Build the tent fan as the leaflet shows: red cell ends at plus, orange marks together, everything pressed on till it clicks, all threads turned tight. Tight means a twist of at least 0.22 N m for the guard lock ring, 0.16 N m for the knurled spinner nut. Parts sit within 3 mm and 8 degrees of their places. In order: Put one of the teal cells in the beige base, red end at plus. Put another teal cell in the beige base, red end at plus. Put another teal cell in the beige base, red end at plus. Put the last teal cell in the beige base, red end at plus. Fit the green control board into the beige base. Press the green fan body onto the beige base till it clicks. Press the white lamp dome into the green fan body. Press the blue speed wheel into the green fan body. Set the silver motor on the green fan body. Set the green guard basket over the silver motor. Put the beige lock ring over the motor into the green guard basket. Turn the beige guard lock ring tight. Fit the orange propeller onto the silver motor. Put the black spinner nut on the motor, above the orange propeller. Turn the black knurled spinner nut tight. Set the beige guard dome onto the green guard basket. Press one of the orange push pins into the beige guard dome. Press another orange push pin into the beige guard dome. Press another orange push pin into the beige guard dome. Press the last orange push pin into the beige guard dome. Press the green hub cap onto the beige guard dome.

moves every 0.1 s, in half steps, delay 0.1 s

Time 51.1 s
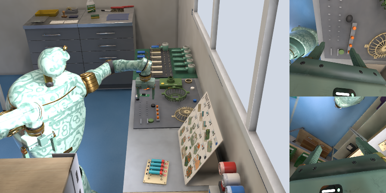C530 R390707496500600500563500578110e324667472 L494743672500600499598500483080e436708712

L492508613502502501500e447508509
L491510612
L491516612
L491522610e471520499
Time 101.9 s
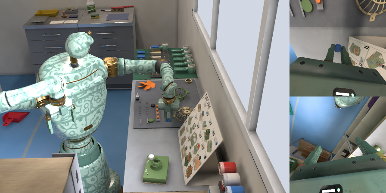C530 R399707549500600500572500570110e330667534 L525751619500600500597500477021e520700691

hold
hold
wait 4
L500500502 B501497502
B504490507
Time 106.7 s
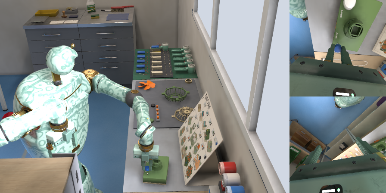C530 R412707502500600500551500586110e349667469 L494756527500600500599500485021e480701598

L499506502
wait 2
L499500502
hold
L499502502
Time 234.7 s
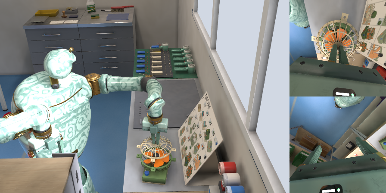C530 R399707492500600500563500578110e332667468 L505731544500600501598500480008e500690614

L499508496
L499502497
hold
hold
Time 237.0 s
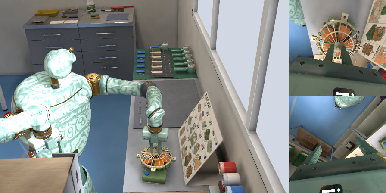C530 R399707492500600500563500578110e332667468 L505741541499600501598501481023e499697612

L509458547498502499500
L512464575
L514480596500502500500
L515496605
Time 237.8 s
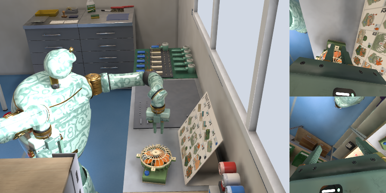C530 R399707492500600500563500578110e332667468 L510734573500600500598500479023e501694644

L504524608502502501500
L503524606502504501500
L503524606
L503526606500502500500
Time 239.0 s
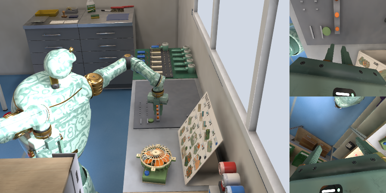C530 R399707492500600500563500578110e332667468 L511753640500600499597500475023e467693698

L501536532
L501524511
L499510502501500498500
hold
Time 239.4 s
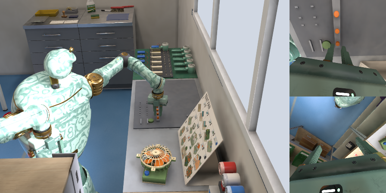C530 R399707492500600500563500578110e332667468 L512761649500600500597500474023e463692700

hold
hold
L499508502
L499520502
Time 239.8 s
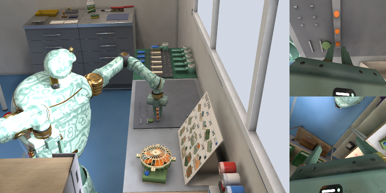C530 R399707492500600500563500578110e332667468 L511761649500600500597500474023e462692700

L499524502
L497522501
L497512501
hold
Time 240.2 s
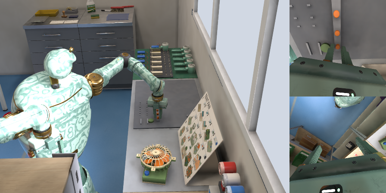C530 R399707492500600500563500578110e332667468 L511766649500600500597500474023e463692700

hold
L500500500500500500477
hold
hold
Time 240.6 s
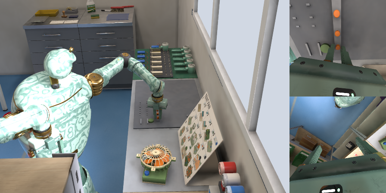C530 R399707492500600500563500578110e332667468 L511767649500600500597500474013e463692700

hold
L500492500
L500480500
L498464485
L496450459
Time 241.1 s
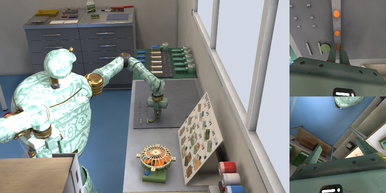C530 R399707492500600500563500578110e332667468 L511765649500600500597500474012e463692700

L494446433
L491450414500498500500
L492456403
L492462399497498501500
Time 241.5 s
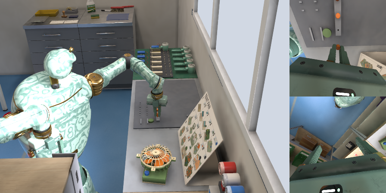C530 R399707492500600500563500578110e332667468 L510754636500600500597500474012e470693696

L492464399
L492462399500498500500e568512429
L492462399e565506418
L492462399500498500500
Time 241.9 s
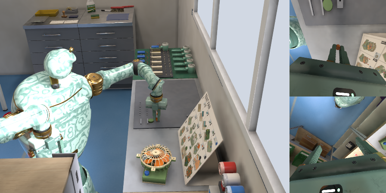C530 R399707492500600500563500578110e332667468 L508746614500600500597500476012e484697682

L489466400498498499500
L491464401498498499500
L491464401
L490464398498498499500
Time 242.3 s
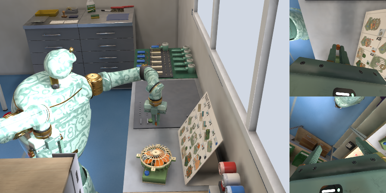C530 R399707492500600500563500578110e332667468 L507738592500600500597500477012e496697663

L490466398
L492466399
L492466399500498500500
L492466399
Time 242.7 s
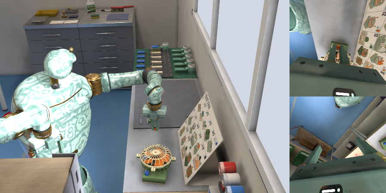C530 R399707492500600500563500578110e332667468 L505730570500600500597500478012e501692641

L492468399499498497500
L490472398
L490480396
L493490395498498499500
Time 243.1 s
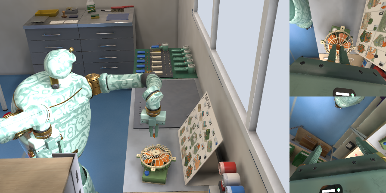C530 R399707492500600500563500578110e332667468 L503723548500600501598500479012e500685618

L492510399
L491534407e462530407
L495558427496498499500
L499576456
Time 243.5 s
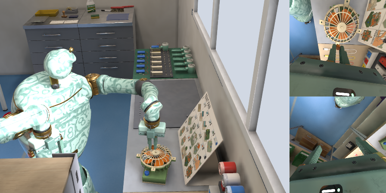C530 R399707492500600500563500578110e332667468 L501725526500600501598501480012e492686596

L500572481
L501552496
L501528503
L501514503
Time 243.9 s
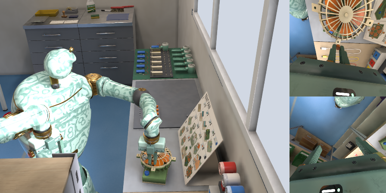C530 R399707492500600500563500578110e332667468 L501739520500600500598500481012e490696591

hold
hold
hold
L497506501
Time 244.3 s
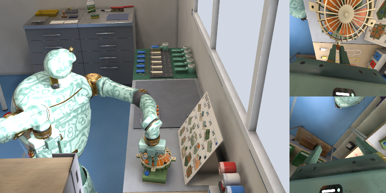C530 R399707492500600500563500578110e332667468 L501741520500600500598500481012e490697591

L497512501502500501500
L500518500
L500518500
L499514502
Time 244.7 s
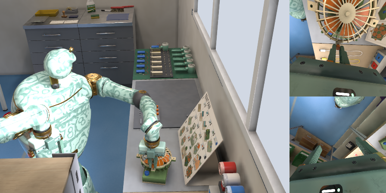C530 R399707492500600500563500578110e332667468 L501744520500600501598501481012e490698590

L499510502
hold
L499506502500500500500
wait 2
L499514502
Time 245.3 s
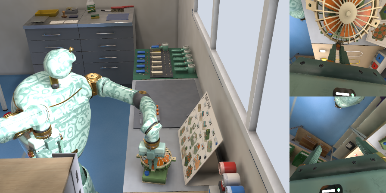C530 R399707492500600500563500578110e332667468 L501745520500600500598500481012e490699591

L499520502
L499524504
L501528504
L501528504
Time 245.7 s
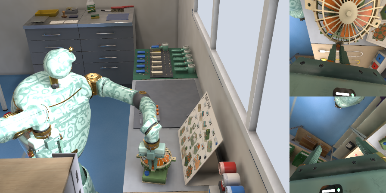C530 R398707492500600500563500578110e332667468 L501746520501600499598499481012e490700591

L501518504
L499512504
L499506502
L499498502
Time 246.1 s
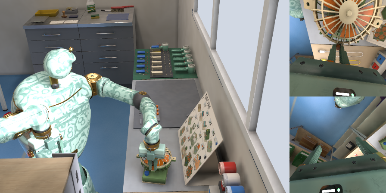C530 R398707492500600500563500578110e332667468 L501747520500600499598500481012e490701591

L499492502
L499490502
hold
L498494499
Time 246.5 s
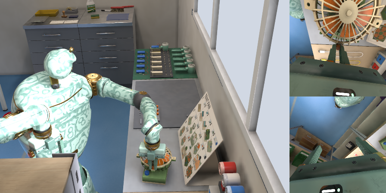C530 R399707492500600500563500578110e332667468 L501746520500600500598500481012e490700591

hold
L498496499500500500512
hold
hold
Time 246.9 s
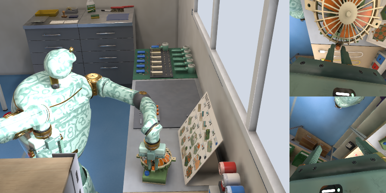C530 R399707492500600500563500578110e332667468 L501746520500600500598500481024e490700591

hold
L500498500
L499486502
L499468504
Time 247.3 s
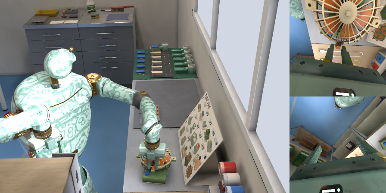C530 R399707492500600500563500578110e332667468 L501745520500600500598500481024e490699591

L501444511
L501428523
L503440558
L507464592500502500500
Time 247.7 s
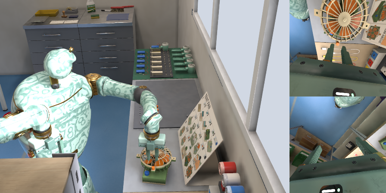C530 R399707492500600500563500578110e332667468 L501733523500600500598500481024e491693593

L510486610
L509500612
L507508611502502501500
L509510612
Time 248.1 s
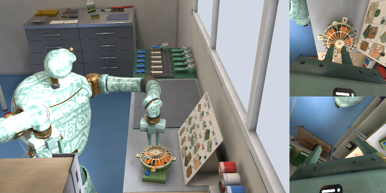C530 R399707492500600500563500578110e332667468 L503731546501600499598499480024e500691614

L509512614501502503500
L507514613
L507516611
L507516611502502501500
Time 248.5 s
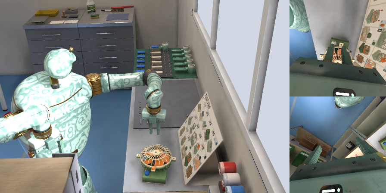C530 R399707492500600500563500578110e332667468 L505733570500600499598499479024e502693638

L509518612
L509520612502502501500
L507522611
L508522609501502503500
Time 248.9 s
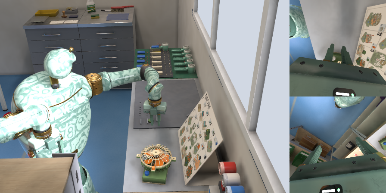C530 R399707492500600500563500578110e332667468 L506737594501600499597499477024e496695662

L508522609
L508524609502502501500
L508526609
L509526607
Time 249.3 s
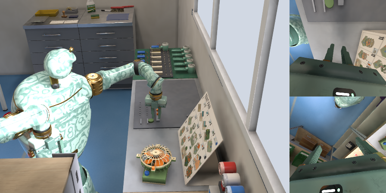C530 R399707492500600500563500578110e332667468 L508743617500600499597500476024e484696682

L509528607502502501500
L507530607
L507532605
L508534603500502500500
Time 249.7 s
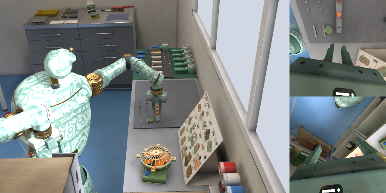C530 R399707492500600500563500578110e332667468 L510749640500600500597500475024e468693697

L506540594
L506544581e455502524
L504538554
L501528523501502498500
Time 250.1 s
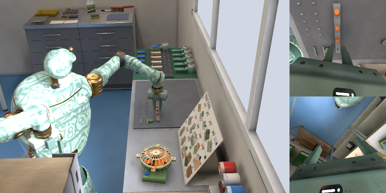C530 R399707492500600500563500578110e332667468 L512758659500600499597500475024e456692704

L500516506
hold
hold
hold
L497510501
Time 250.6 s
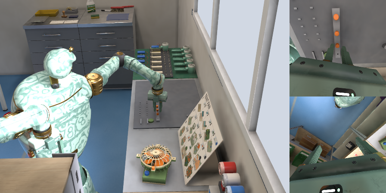C530 R399707492500600500563500578110e332667468 L512761661500600500596500474024e455692704

L497520501
L499524502
L499522502
L500514500
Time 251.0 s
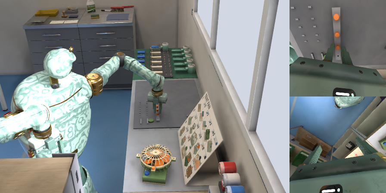C530 R399707492500600500563500578110e332667468 L512765661500600500596500474024e455693704

hold
hold
hold
L499498502502500501476
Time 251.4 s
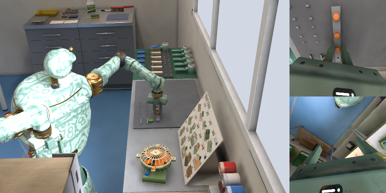C530 R399707492500600500563500578110e332667468 L512767661500600500596500474024e456693704

hold
hold
hold
L498492499
L499478497
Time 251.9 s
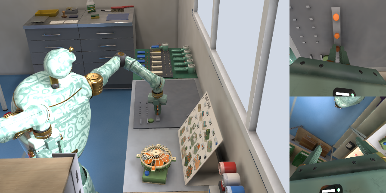C530 R399707492500600500563500578110e332667468 L512766661500600501596500474012e456693704

L502458492500504500500
L506434481500512500500e505500497
L511424459499522502500e522504490
L518428436499530502500
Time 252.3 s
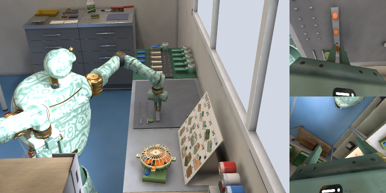C530 R399707492500600500563500578110e332667468 L512758659500600500595500470012e456692704

L524442417500534500500
L525456405500534500500
L527466399500534500500
L528472398500534500500
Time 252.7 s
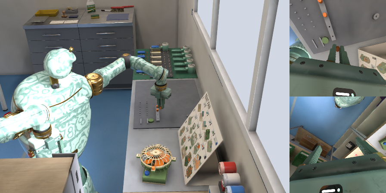C530 R399707492500600500563500578110e332667468 L517745643500600500585500448012e469693696

L528478398500534500500
L528482396498534499500
L528486396498534499500
L528490396498534499500
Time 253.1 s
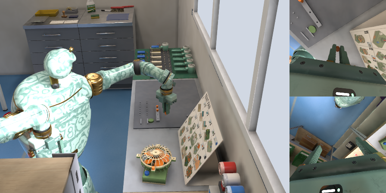C530 R399707492500600500563500578110e332667468 L523740620499600500569501428012e485697681

L526492395501534498500e549502410
L526492395501532498500
L526490397499532497500
L524492396498534499500
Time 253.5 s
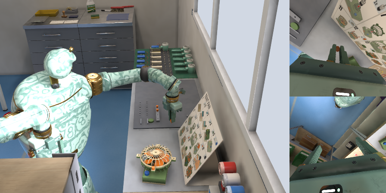C530 R399707492500600500563500578110e332667468 L529738598499600501549501413012e497698660

L522492396498534499500
L522494394501534498500
L519494393499534497500
L514494393499534497500
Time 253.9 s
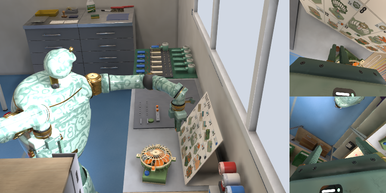C530 R399707492500600500563500578110e332667468 L534736575499600501525501403012e502698637

L501498396499534497500
L485502399499534497500
L470508407499532497500
L458516418499530497500
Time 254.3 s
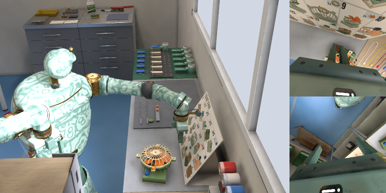C530 R399707492500600500563500578110e332667468 L534736552499600500499500400012e499698612

L460522439498524499500
L477522466500512500500
L492516487500504500500
L497508497
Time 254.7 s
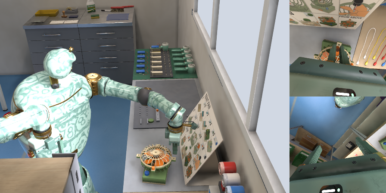C530 R399707492500600500563500578110e332667468 L527740538500600500482500402012e495701601

L498502499
hold
L499500502500502500500
hold
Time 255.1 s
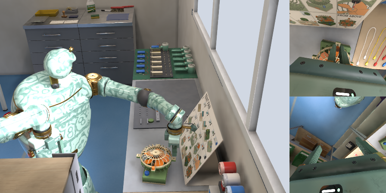C530 R399707492500600500563500578110e332667468 L527742537500600500482500402012e495701601

hold
L498504499
L499510497
L499514497
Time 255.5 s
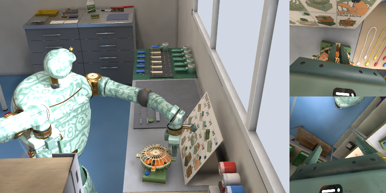C530 R399707492500600500563500578110e332667468 L526742537500600500481500402012e495702601

L498516499
L498514499
L499510502
hold
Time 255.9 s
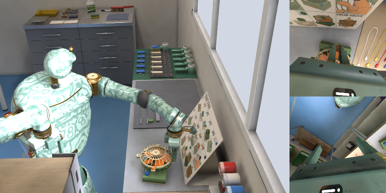C530 R399707492500600500563500578110e332667468 L526745537500600500481500402012e495704601

hold
hold
L497510501
L497518501
L496522501
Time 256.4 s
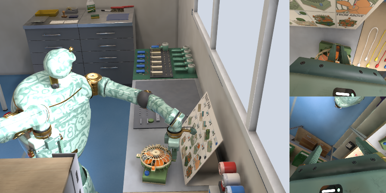C530 R398707492500600500563500578110e332667468 L526746537500600500481500402012e495704601

L495526503
L495520503
L495518503
L497512501
